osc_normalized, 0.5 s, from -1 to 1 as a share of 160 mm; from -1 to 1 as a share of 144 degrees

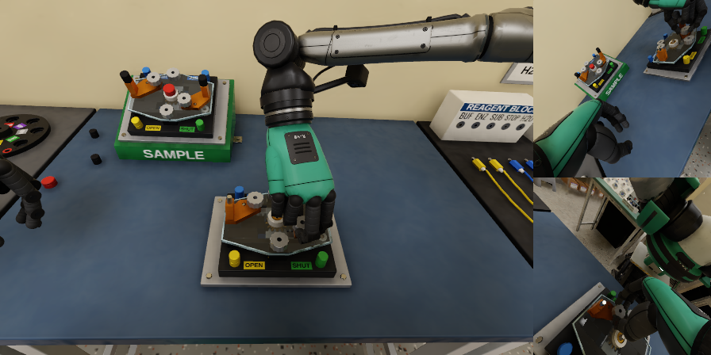R 381 -150 81, -3 0 -100, -100 0 3, 18, tips 15 31 123, 24 64 125, 5 64 124, -10 40 60, -21 39 54. L 428 205 109, 0 0 -100, -77 64 0, 21, tips 15 -28 125, 24 -65 126, 6 -64 126, -10 -40 66, -22 -39 60. Base. Head -16 32. Camera 176 -24 379, 69 -23 -69, -26 -96 6

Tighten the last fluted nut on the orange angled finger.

[0.000, -0.008, 0.005, -0.001, 0.001, -0.357, 0.90, -0.009, -0.092, 0.042, 0.005, 0.048, 0.021, 0.002, 0.044, 0.022, -0.006, 0.007, -0.016, -0.003, 0.009, -0.016, 0.000, 0.000, 0.000, 0.000, 0.000, 0.000, 0.55, 0.000, 0.000, 0.000, 0.000, 0.000, 0.000, 0.000, 0.000, 0.000, 0.000, 0.000, 0.000, 0.000, 0.000, 0.000, 0.000, 0.000, 0.000, 0.000, 0.000]
